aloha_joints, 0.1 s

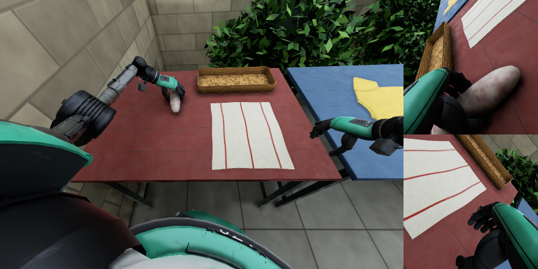R joints 37 66 -38 110 76 -56 -11, 490 -244 97, 1 0 -100, 74 67 1, 58, tips 15 10 124, 21 83 125, 4 83 125, -12 84 122, -27 86 110. L joints 57 39 -31 38 90 -74 -89, 605 388 21, 13 -4 -99, -44 89 -9, 47, tips 16 -16 125, 21 -78 125, 4 -78 125, -13 -78 121, -27 -75 109. Torso joints 268. Base. Camera 114 28 512, 53 24 -81, 36 -93 -4
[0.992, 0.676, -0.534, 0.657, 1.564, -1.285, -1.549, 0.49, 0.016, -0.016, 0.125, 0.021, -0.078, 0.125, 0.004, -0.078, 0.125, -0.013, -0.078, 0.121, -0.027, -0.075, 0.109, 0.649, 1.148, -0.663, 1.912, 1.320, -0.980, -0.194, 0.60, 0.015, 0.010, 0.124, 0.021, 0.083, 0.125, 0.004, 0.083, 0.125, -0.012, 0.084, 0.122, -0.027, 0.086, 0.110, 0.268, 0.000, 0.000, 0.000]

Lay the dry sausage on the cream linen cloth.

[0.979, 0.695, -0.529, 0.705, 1.565, -1.291, -1.518, 0.33, 0.016, -0.039, 0.119, 0.021, -0.064, 0.123, 0.004, -0.070, 0.124, -0.013, -0.075, 0.121, -0.027, -0.075, 0.109, 0.647, 1.150, -0.663, 1.914, 1.321, -0.979, -0.194, 0.61, 0.015, 0.010, 0.124, 0.021, 0.083, 0.125, 0.004, 0.083, 0.125, -0.012, 0.084, 0.122, -0.027, 0.086, 0.110, 0.268, 0.000, 0.000, 0.000]
